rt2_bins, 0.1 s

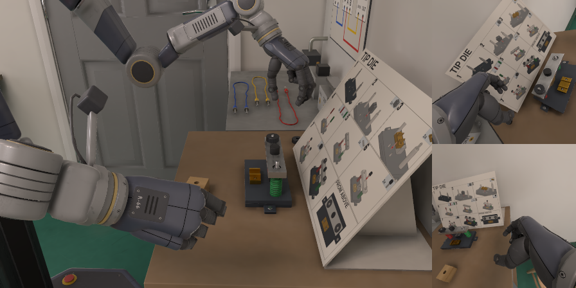R 448 -294 151, 19 72 -67, 97 -26 0, 31, tips 15 15 125, 15 79 125, 6 44 74, -10 40 66, -21 39 60. L 623 130 160, 2 -2 -100, -85 53 -2, 49, tips 15 -15 124, 24 -78 125, 6 -78 125, -10 -40 66, -22 -39 59. Base. Camera 511 -722 468, -7 89 -45, 100 6 -3

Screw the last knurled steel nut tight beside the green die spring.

0 128 128 128 128 128 128 172 128 128 128 128 128 128 128 128 128 128 128 128 128 128 128 136 142 121 128 129 148 125 128 128 128 128 128 128 128 128 128 128 128 128 128 128 128 128 128 128
